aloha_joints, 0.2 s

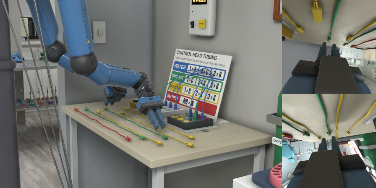R joints -20 5 73 -45 -96 -67, 425 -255 47, 0 -74 -67, 100 0 0, 20. L joints -27 8 69 -42 -100 -62, 426 206 48, 0 74 -67, -100 1 0, 20. Torso joints 777. Base. Camera -380 -1514 466, 49 85 -20, 87 -50 1
[-0.469, 0.139, 1.200, -0.739, -1.743, -1.085, 0.22, -0.351, 0.079, 1.273, -0.778, -1.678, -1.169, 0.21, 0.777, 0.000, 0.000, 0.000]

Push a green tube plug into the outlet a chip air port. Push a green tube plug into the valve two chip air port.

[-0.458, 0.137, 1.190, -0.741, -1.725, -1.084, 0.22, -0.338, 0.079, 1.259, -0.780, -1.660, -1.168, 0.21, 0.777, 0.000, 0.000, 0.000]
